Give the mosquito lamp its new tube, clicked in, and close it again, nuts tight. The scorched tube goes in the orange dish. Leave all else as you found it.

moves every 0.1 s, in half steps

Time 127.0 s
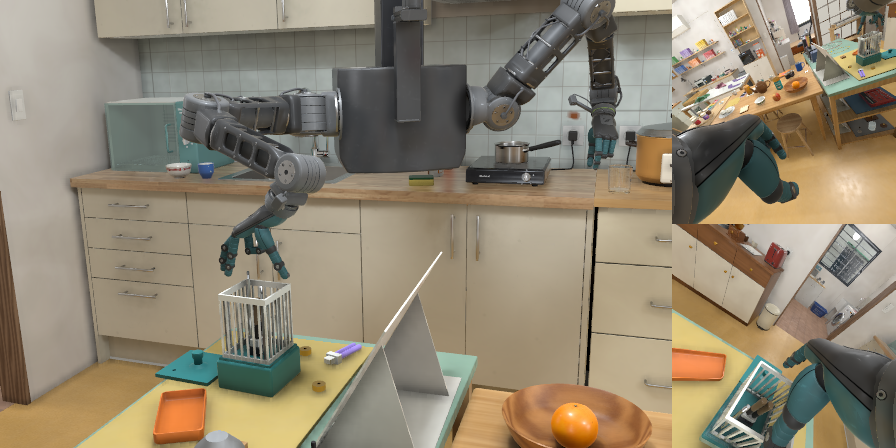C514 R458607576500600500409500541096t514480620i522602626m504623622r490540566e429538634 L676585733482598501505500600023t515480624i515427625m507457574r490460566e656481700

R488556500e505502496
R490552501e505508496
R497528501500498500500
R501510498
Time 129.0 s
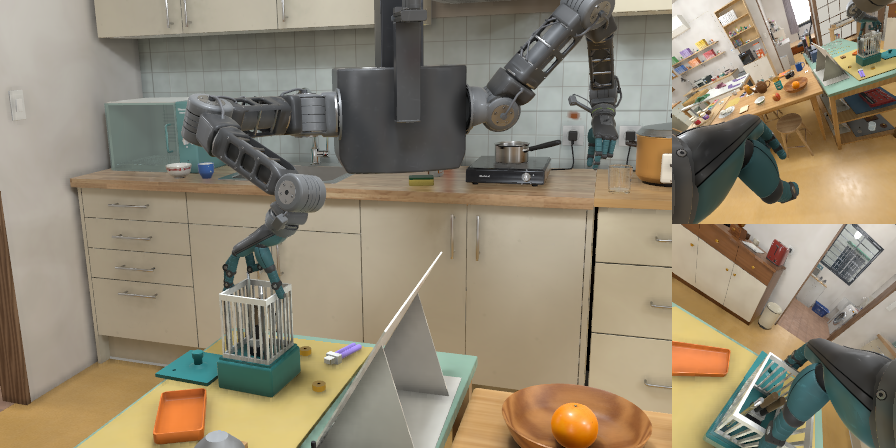C514 R457616576500600500409500541096t515488623i523606624m506604625r490540560e431539633 L676585733482598501505500600023t515480624i515427625m507457574r490460566e656481700

R502478501
R502442501
R500404500t500515504r500501498e493450512
R500386500e497434512
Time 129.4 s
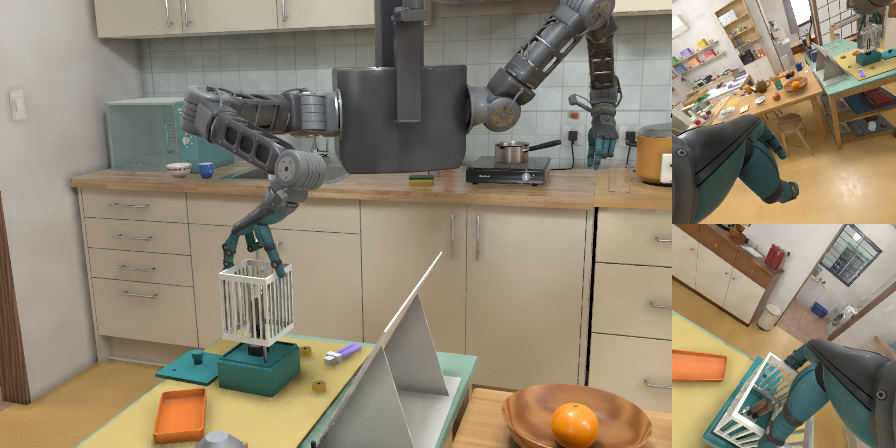C514 R458603576500600499409500541096t515487623i523605625m506603625r490542557e430534634 L676585733482598501505500600023t515480624i515427625m507457574r490460566e656481700

R499382502e500426516
R501384503r500501499e501434517
R501384505500502500500e506432517
R499392521e500432528
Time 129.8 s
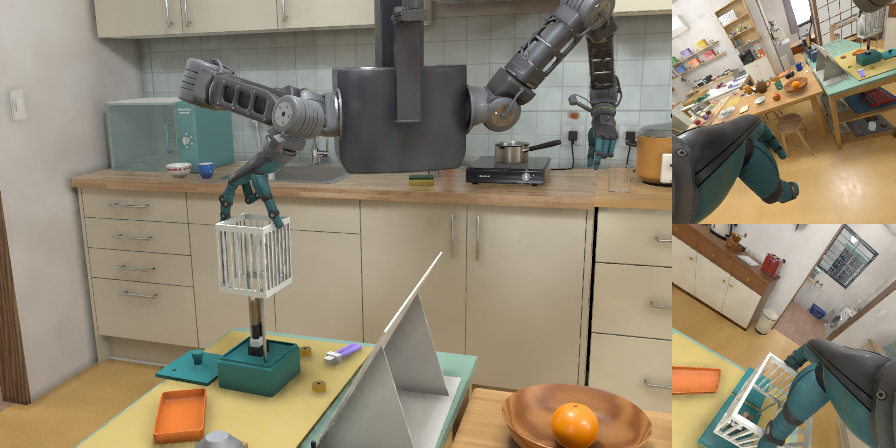C514 R458579577500600499409501541096t515487623i523605625m506603625r490543556e430520638 L676585733482598501505500600023t515480624i515427625m507457574r490460566e656481700

R500406544e493430540
R501444584502498501500e473446558
R502480618e454466570
R502514634502498501500e444494571
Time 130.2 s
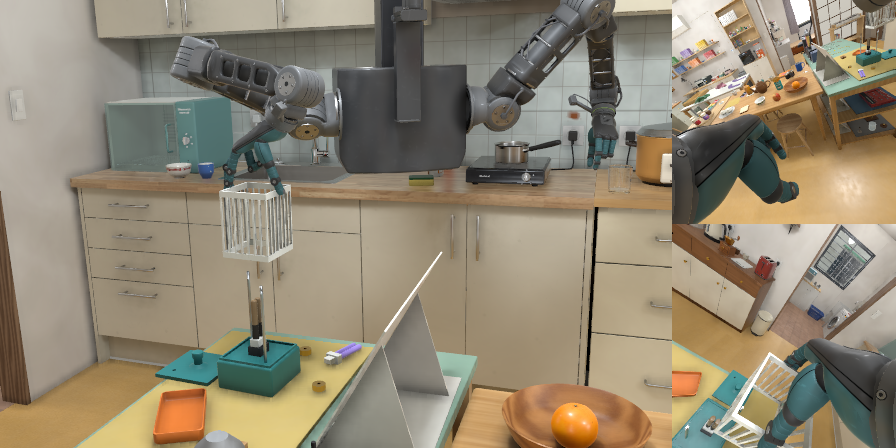C514 R459569596500600499408501540096t515487623i523605625m506603625r490543556e424509649 L676585733482598501505500600023t515480624i515427625m507457574r490460566e656481700

R504536628e447514562
R503572604e458530540
R504600576502498501500
R500620547
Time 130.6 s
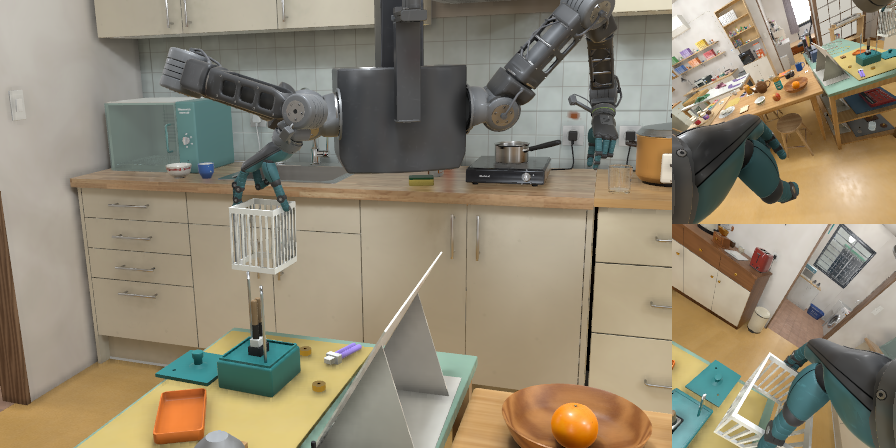C514 R459585615499600499408500539096t515487623i523605625m506603625r490543556e416514658 L676585733482598501505500600023t515480624i515427625m507457574r490460566e656481700

R499626525e495548476
R501630510t499516504e496568467
R501630503e500578465
R500630500e503574467
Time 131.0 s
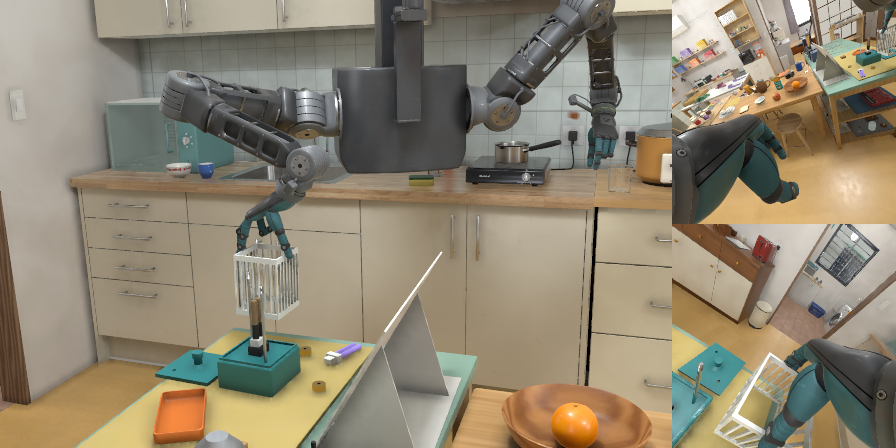C514 R459612617499600499408499539096t515487623i523605625m506603625r490543556e415526652 L676585733482598501505500600023t515480624i515427625m507457574r490460566e656481700

R500624500e508568470
R502598501e509556477
R502568501499500497500e508544486
R501538498e504522493
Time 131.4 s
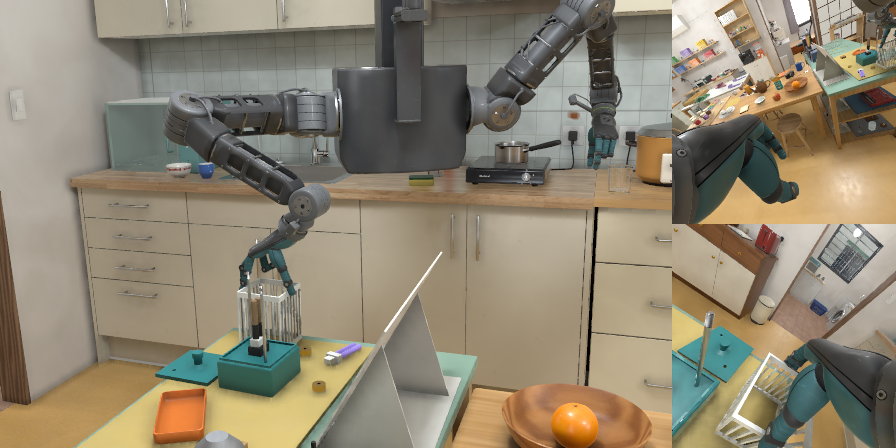C514 R459631617500600500408500539096t515487623i523605625m506603625r490543556e417538646 L676585733482598501505500600023t515480624i515427625m507457574r490460566e656481700

R498520499e501512498
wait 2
R503504499
Rt502516504
Rt500494498i501503499m500506499
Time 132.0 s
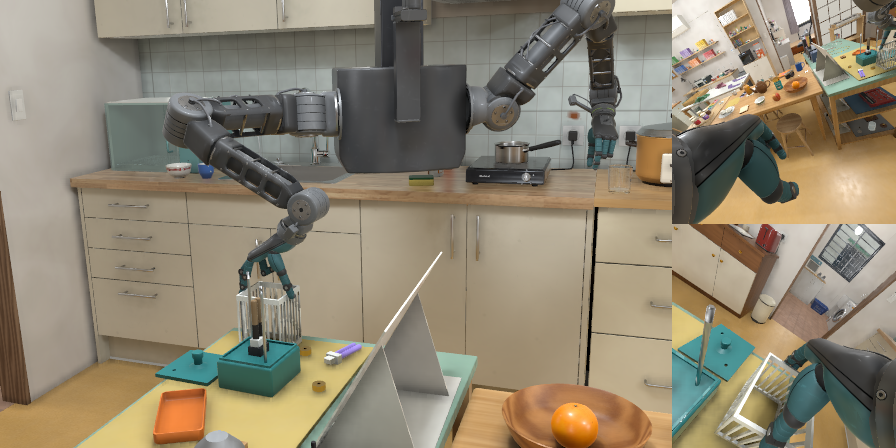C514 R459632617500600499408501539096t514487623i523605625m506603625r490543556e417540646 L676585733482598501505500600023t515480624i515427625m507457574r490460566e656481700

Rt499489495m500507499
Rt499488495i502503499m501507499
Rt499493497i503502499m501507499
Rt500501500i503502499m500507498
